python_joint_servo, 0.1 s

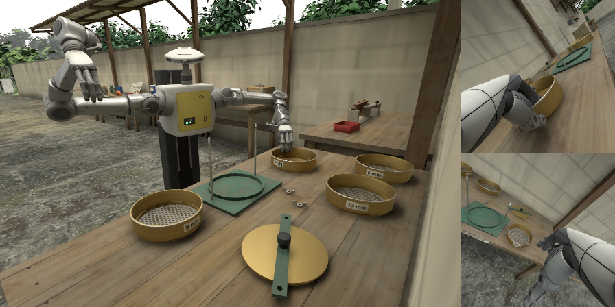R joints -7 91 60 117 99 -103 27, 398 -544 351, 0 0 -100, 100 0 0, 104, tips 9 -10 133, 25 112 135, 7 113 135, -11 113 131. L joints 36 82 -59 127 14 -18 63, 583 231 38, 35 -29 -89, -69 57 -45, 16, tips 16 -35 135, 25 -68 136, 6 -67 136, -11 -69 131. Torso joints 555. Base. Camera 1340 -701 424, -75 58 -32, 62 78 -2
right.servo_j([-0.131, 1.585, 1.048, 2.044, 1.732, -1.799, 0.478])
right.gripper.move(0.104)
right.move_thumb(0.009, -0.010, 0.133)
right.move_index(0.025, 0.112, 0.135)
right.move_middle(0.007, 0.113, 0.135)
right.move_ring(-0.011, 0.113, 0.131)
left.servo_j([0.625, 1.423, -1.034, 2.224, 0.240, -0.307, 1.104])
left.gripper.move(0.016)
left.move_thumb(0.016, -0.035, 0.135)
left.move_index(0.025, -0.068, 0.136)
left.move_middle(0.006, -0.067, 0.136)
left.move_ring(-0.011, -0.069, 0.131)
torso.move(0.555)
base.move(0.000, 0.000, 0.000)

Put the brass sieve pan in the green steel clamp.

left.servo_j([0.603, 1.411, -1.026, 2.213, 0.223, -0.303, 1.102])
left.gripper.move(0.007)
left.move_thumb(0.017, -0.040, 0.135)
left.move_index(0.025, -0.064, 0.136)
left.move_middle(0.006, -0.061, 0.136)
left.move_ring(-0.011, -0.064, 0.131)
